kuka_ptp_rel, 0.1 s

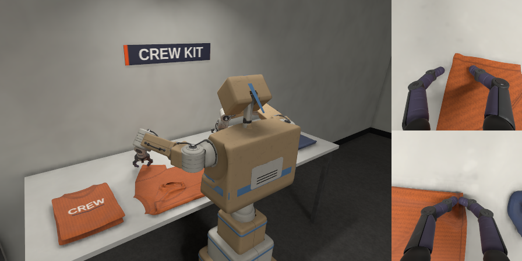R joints 105 20 -123 78 -56 4 -120, 535 -237 848, 27 0 -96, 0 -100 0, 0, tips 0 -6 146, 0 11 146. L joints 94 21 -129 54 -27 10 -152, 654 265 827, 52 -19 -83, -34 -94 0, 49, tips 0 33 146, 0 -32 147. Torso joints 455. Base. Camera -691 743 1633, 77 -51 -37, -55 -84 1

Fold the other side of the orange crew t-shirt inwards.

L: PTP_REL {A1 -0.55, A2 -0.32, A3 -0.05, A4 -0.66, A5 0.31, A6 0.08, A7 -0.05}
L: GRIP(48.4)
